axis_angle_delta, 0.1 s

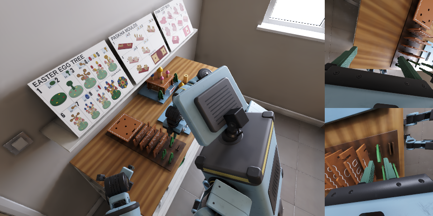R 416 -31 961, 0 1 -100, -100 -1 0, 26. L 463 343 1039, 26 -31 -91, 5 -94 33, 110. Base. Camera 154 500 1858, 36 -57 -74, -86 -51 -1

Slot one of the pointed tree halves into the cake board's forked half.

right position: 0.0 0.0 -1.3; rotation: 0.99 0.13 -0.03 0.1
left position: 0.0 0.0 0.0
base: 0.0 0.0 0.0
